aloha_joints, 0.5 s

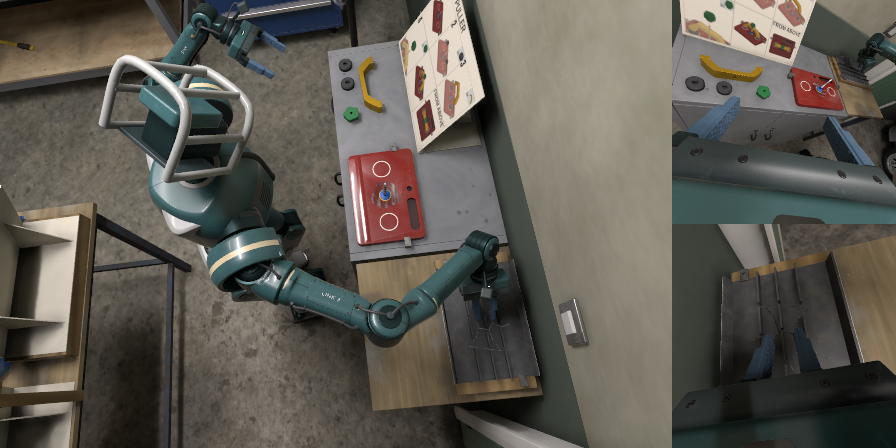R joints 85 49 -101 69 -123 100 126, 511 -511 80, -17 -66 -73, -97 25 0, 28. L joints -36 46 71 139 -68 79 -8, 294 331 249, 62 -59 -52, -53 -80 28, 110. Torso joints 455. Base. Camera 224 -544 1269, 3 33 -94, 91 -39 -11
[-0.633, 0.795, 1.236, 2.420, -1.182, 1.382, -0.139, 1.00, 1.483, 0.861, -1.758, 1.201, -2.149, 1.754, 2.191, 0.25, 0.455, 0.000, 0.000, 0.000]

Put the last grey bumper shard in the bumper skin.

[-0.635, 0.794, 1.236, 2.420, -1.182, 1.381, -0.141, 1.00, 1.647, 1.220, -1.819, 1.986, -2.294, 1.765, 2.040, 0.25, 0.456, 0.000, 0.000, 0.000]
